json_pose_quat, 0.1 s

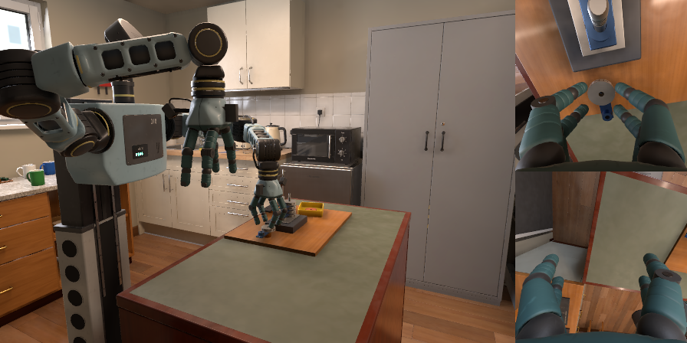R 481 -339 1144, 0 0 -100, 0 100 0, 112, tips 19 -66 131, 19 66 131, -19 66 131, -19 -66 131. L 486 70 919, -1 0 -100, 91 -42 -1, 36, tips 18 26 131, 19 -26 131, -19 -27 131, -19 27 131. Base. Camera 730 -905 1253, -27 95 -18, 96 27 -1
{"right": {"position": [0.481, -0.339, 1.144], "rotation": [0.001, 0.000, -1.000, -0.001], "gripper": 0.112, "thumb": [0.019, -0.066, 0.131], "index": [0.019, 0.066, 0.131], "middle": [-0.019, 0.066, 0.131], "ring": [-0.019, -0.066, 0.131]}, "left": {"position": [0.486, 0.070, 0.919], "rotation": [0.003, -0.843, -0.538, 0.001], "gripper": 0.036, "thumb": [0.018, 0.026, 0.131], "index": [0.019, -0.026, 0.131], "middle": [-0.019, -0.027, 0.131], "ring": [-0.019, 0.027, 0.131]}, "base": [0.000, 0.000, 0.000]}

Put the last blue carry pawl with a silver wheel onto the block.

{"left": {"position": [0.483, 0.053, 0.928], "rotation": [0.000, -0.821, -0.571, 0.003], "gripper": 0.040, "thumb": [0.019, 0.028, 0.131], "index": [0.019, -0.028, 0.131], "middle": [-0.019, -0.028, 0.131], "ring": [-0.019, 0.028, 0.131]}}
